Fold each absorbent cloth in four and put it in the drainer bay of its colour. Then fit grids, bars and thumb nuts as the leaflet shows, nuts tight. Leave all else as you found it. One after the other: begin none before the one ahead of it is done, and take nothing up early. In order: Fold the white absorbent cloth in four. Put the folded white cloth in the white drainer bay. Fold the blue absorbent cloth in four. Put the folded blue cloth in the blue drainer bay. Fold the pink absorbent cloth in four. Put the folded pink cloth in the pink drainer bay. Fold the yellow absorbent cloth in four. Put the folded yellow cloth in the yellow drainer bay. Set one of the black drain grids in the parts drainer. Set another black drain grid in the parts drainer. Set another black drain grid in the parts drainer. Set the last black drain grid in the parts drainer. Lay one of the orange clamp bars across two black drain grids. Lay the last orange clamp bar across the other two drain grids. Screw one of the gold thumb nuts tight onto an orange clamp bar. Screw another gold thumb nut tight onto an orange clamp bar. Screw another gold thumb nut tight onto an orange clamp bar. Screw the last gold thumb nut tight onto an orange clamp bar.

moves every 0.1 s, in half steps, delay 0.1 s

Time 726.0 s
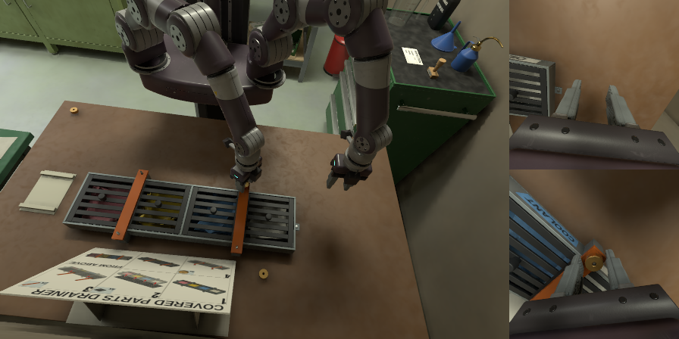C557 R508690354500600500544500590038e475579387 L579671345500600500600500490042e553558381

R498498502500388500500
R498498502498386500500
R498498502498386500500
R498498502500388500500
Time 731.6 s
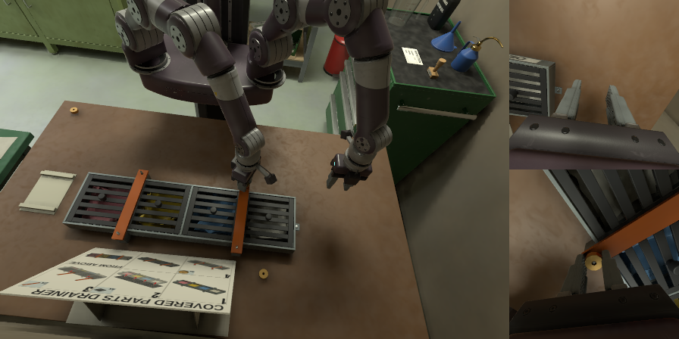C557 R508690354500600500451500413027e475579387 L579671345500600500600500490042e553558381

hold
hold
R498498502500500500515
R498498502500500500511
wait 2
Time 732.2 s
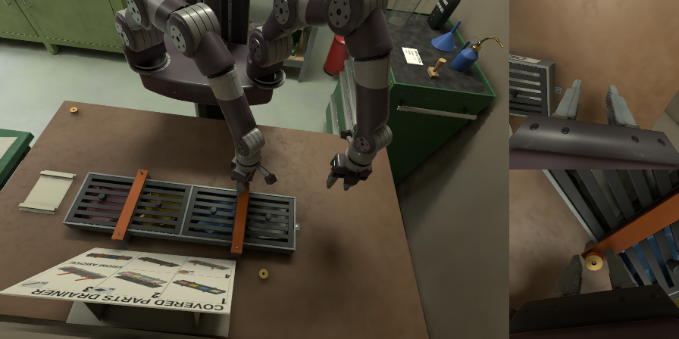C557 R508690354500600500450500413038e475579387 L579671345500600500600500490042e553558381

R498498502500492500500
R498498502500454500500
R498498502500412500500
R498498502500390500500
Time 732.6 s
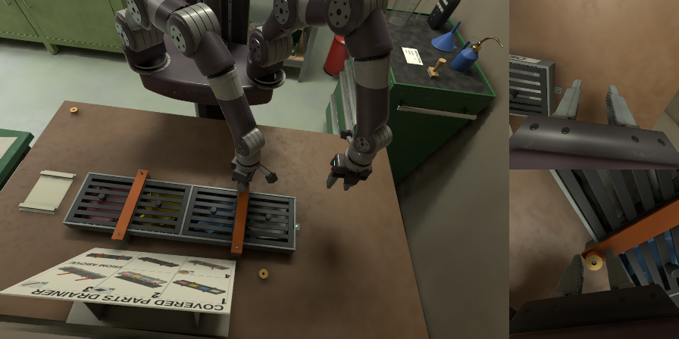C557 R508690354500600501470500405038e476579387 L579671345500600500600500490042e553558381

R498498502500386500500
R498498502500388500500
R498498502500388500500
R498498502500386500500
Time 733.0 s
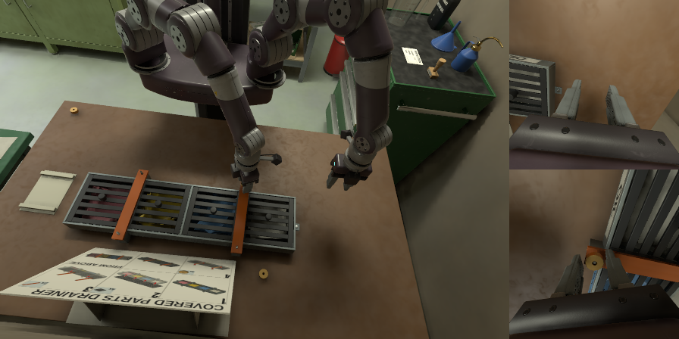C557 R508690354500600500549501413038e476579387 L579671345500600500600500490042e553558381

R498500502500386500500
R498500502500386500500
R498498502500388500500
R498498502500386500500
